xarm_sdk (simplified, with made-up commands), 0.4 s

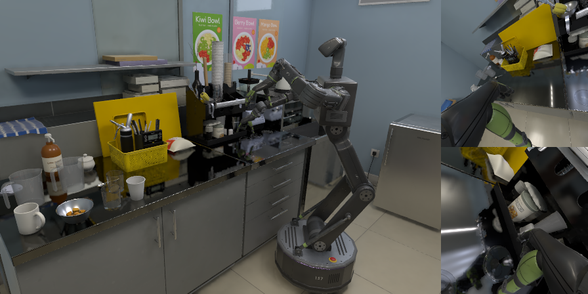R 537 -370 60, 2 -13 -99, 100 6 1, 72, tips 15 -12 123, 15 106 123, 6 44 74, -10 40 66, -22 40 59. L 427 226 390, 0 0 -100, -100 0 0, 96, tips 15 12 123, 21 -106 124, 4 -106 125, -13 -107 122, -28 -104 102. Base. Camera 371 1801 707, 15 -93 -33, -99 -17 2
right.set_servo_cartesian([536.9, -370.0, 59.9, 179.5, 7.6, 93.2])
right.set_gripper_position(634)
right.move_thumb(14.6, -12.0, 123.0)
right.move_index(15.2, 105.6, 123.4)
right.move_middle(6.2, 43.5, 73.9)
right.move_ring(-9.7, 40.1, 65.7)
right.move_little(-21.6, 39.5, 59.0)
left.set_servo_cartesian([427.0, 226.4, 390.3, 179.9, 0.0, -90.1])
left.set_gripper_position(850)
left.move_thumb(15.1, 12.0, 123.1)
left.move_index(21.1, -105.7, 124.2)
left.move_middle(4.0, -106.2, 125.3)
left.move_ring(-12.5, -106.9, 121.5)
left.move_little(-28.1, -104.4, 102.2)
base.move(0.0, 0.0, 0.0)

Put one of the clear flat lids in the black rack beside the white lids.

right.set_servo_cartesian([535.6, -369.7, 39.7, 179.5, 7.6, 93.2])
right.move_thumb(14.7, -12.1, 123.2)
right.move_index(15.2, 106.0, 124.3)
right.move_middle(6.2, 43.5, 74.0)
right.move_ring(-9.7, 40.0, 65.7)
right.move_little(-21.4, 39.5, 59.1)
left.set_servo_cartesian([426.7, 226.3, 390.5, 179.9, 0.0, -90.1])
base.move(0.0, 0.1, 0.0)
